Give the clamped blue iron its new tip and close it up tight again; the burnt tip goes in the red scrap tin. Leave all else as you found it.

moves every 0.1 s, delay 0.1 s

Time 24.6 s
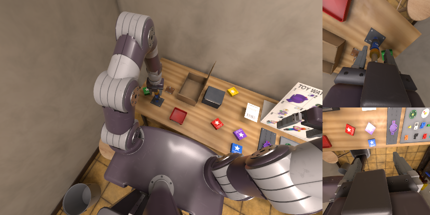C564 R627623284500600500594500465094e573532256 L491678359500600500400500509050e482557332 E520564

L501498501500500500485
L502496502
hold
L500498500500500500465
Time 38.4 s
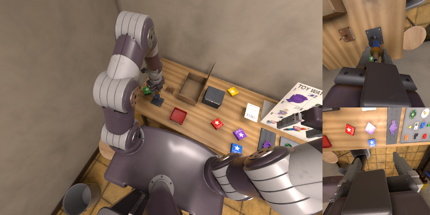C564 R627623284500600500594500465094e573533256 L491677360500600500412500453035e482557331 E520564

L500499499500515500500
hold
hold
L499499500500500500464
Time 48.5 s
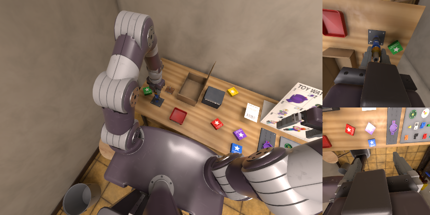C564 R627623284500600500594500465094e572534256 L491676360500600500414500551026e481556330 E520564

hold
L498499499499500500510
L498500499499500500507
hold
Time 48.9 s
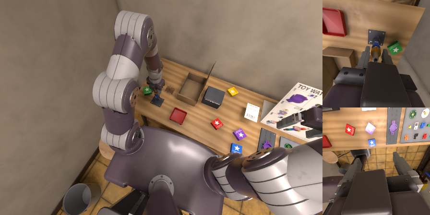C564 R627623284500600500594500465094e572534256 L491676360500600500414500551035e481556331 E520564

hold
L499496499500507501500
L499492499501518501500
L500489499501526500500
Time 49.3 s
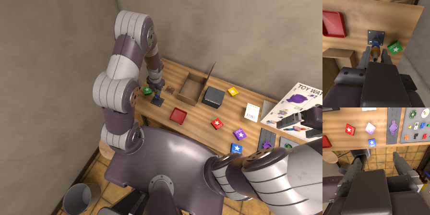C564 R627623284500600500594500465094e572534256 L491675360499600500420499560033e481555330 E520564

L500488499500529500500
L499490499499523500500
hold
L499498499500503500466
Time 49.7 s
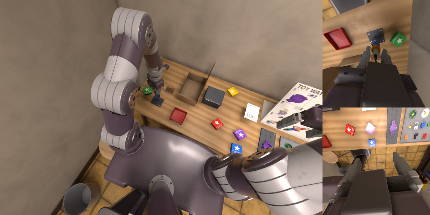C564 R627623284500600500594500465094e573534256 L491671360499600500442500582033e481553328 E520564

hold
hold
hold
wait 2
L500497499500494500500
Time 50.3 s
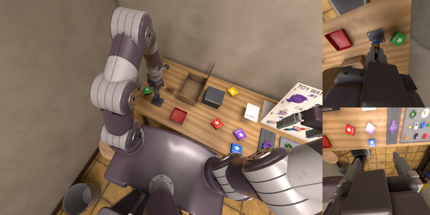C564 R627623284500600500594500465094e573534256 L491671360499600500442500582013e481553328 E520564

L500496499500488500500
L499495499500485499500
L499495499500485499500
L499494499500486500500
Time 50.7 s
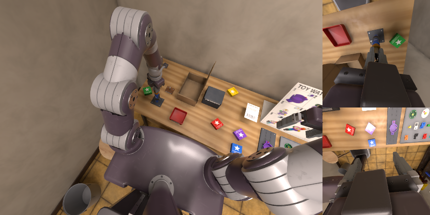C564 R627623284500600500594500465094e572534256 L491670360500600500430500571013e480552327 E520564

L499492500500487500500
L499485499500491500500
L499475500
L499463503
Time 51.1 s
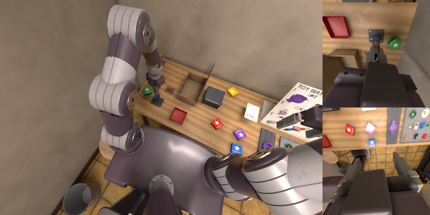C564 R627623284500600500594500465094e572534255 L491665360500600500420500559013e479548323 E520564

L500457510500502500500
L500472526500509500500
L500493543500515500500
L501511552500518500500
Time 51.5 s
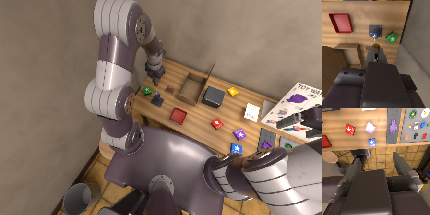C564 R627623284500600500594500465094e573534256 L491652368500600500425500566013e478546324 E520564

L501521552500519500500
L500532544501520500500
L500541534502521500500
L500548521502520500500
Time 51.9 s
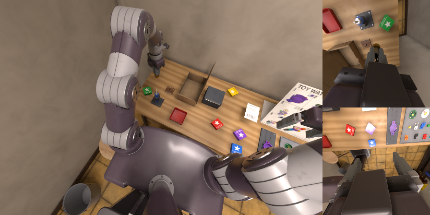C564 R627623284500600500594500465094e572534255 L492662387500600498445501584013e479561338 E520564

L500552511501519499500
L499554504501516499500
L499554501501512500500
L499549499501507500500
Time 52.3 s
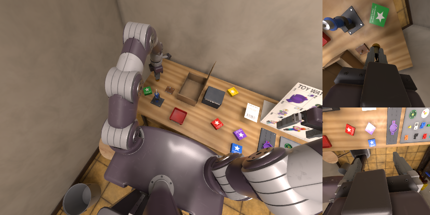C564 R627623284500600500594500465094e572534255 L492684392500600499467501595013e481577347 E520564

L500542499
L500530499
L500521498
L500514498
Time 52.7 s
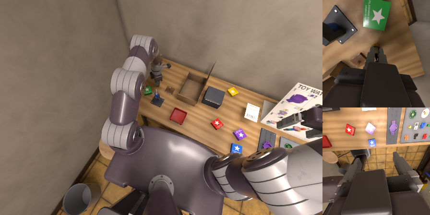C564 R627623284500600500594500465094e572534255 L492700392500600499471501596013e482588351 E520564

L499510499
L499505499
L499502499500500500520
hold
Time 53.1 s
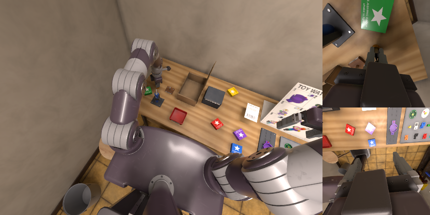C564 R627623284500600500594500465094e572534255 L492703392500600500471500596014e482590351 E520564

hold
hold
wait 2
L500488499
L500476499
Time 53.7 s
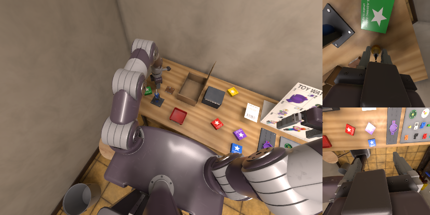C564 R627623284500600500594500465094e572534255 L492703392500600499471501596033e482589351 E520564

L500461500
L499452499500503500500
L499445499500519500500
L499445498500538500500
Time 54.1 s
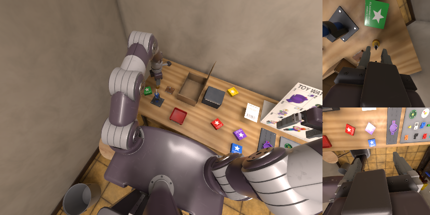C564 R627623284500600500594500465094e572534255 L492687392500600500475500597033e481575346 E520564

L499447494500550500500
L499451487499554500500
L499457478499555501500
L499464469499556501500
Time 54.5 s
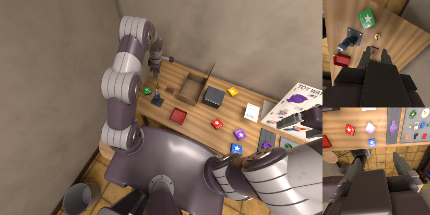C564 R627623284500600500594500465094e572534255 L492666388500600501543499590033e479559337 E520564

L499473459499556500500
L498481452499556500500
L498489449499555500500
L498496453499553501496
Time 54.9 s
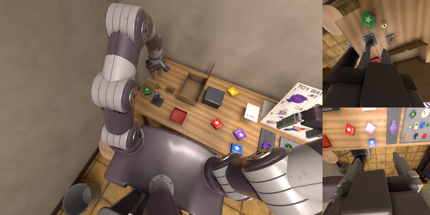C564 R627623284500600500594500465094e572534256 L492656371500600501595499532033e478547323 E520564

L499510467499547501500
L499524483499542500500
L499532494499537500500
L499532499500532500500
